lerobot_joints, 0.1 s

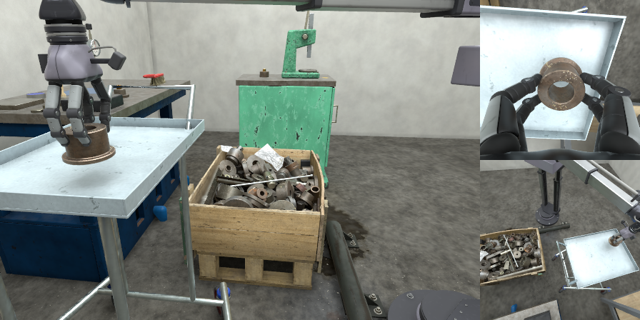R joints -69 302 302 0 -90 -71, 446 1009 716, 0 -1 -100, -77 64 -1, 56, tips 19 -34 146, 18 38 147, -18 40 147, -18 -36 146. Torso joints 824. Camera -153 1117 868, 74 -57 -36, -61 -79 -1
{"j1.pos": -68.7, "j2.pos": 302.0, "j3.pos": 302.0, "j4.pos": -0.4, "j5.pos": -90.3, "j6.pos": -71.3, "grip.pos": 45, "thumb_x.pos": 18.5, "thumb_y.pos": -34.0, "thumb_z.pos": 146.1, "index_x.pos": 18.4, "index_y.pos": 38.3, "index_z.pos": 146.6, "middle_x.pos": -18.4, "middle_y.pos": 39.7, "middle_z.pos": 146.6, "ring_x.pos": -18.4, "ring_y.pos": -35.7, "ring_z.pos": 146.0, "t1.pos": 823.6}

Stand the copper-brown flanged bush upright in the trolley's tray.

{"j1.pos": -68.9, "j2.pos": 306.0, "j3.pos": 306.0, "j4.pos": -0.3, "j5.pos": -90.4, "j6.pos": -70.8, "grip.pos": 33, "thumb_x.pos": 17.9, "thumb_y.pos": -9.7, "thumb_z.pos": 139.0, "index_x.pos": 19.4, "index_y.pos": -1.5, "index_z.pos": 134.4, "middle_x.pos": -17.4, "middle_y.pos": -1.1, "middle_z.pos": 134.3, "ring_x.pos": -17.4, "ring_y.pos": 1.4, "ring_z.pos": 133.0, "t1.pos": 823.7}
